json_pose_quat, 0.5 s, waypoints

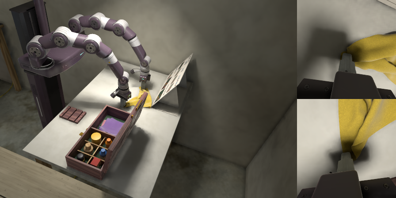R 519 -33 13, 2 0 -100, 98 -20 2, 0. L 568 210 15, 2 0 -100, 17 -99 0, 0. Base. Camera 972 -1059 1060, -20 73 -66, 93 35 11
{"right": {"position": [0.519, -0.033, 0.013], "rotation": [0.005, 0.773, 0.634, 0.008], "gripper": 0.000}, "left": {"position": [0.568, 0.210, 0.015], "rotation": [0.002, 0.996, 0.086, 0.009], "gripper": 0.000}, "base": [0.000, 0.000, 0.000]}

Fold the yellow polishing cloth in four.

{"right": {"position": [0.473, -0.035, 0.008], "rotation": [0.000, 0.825, 0.566, 0.002], "gripper": 0.001}, "left": {"position": [0.566, 0.210, 0.010], "rotation": [0.000, 0.996, 0.086, 0.004], "gripper": 0.003}}
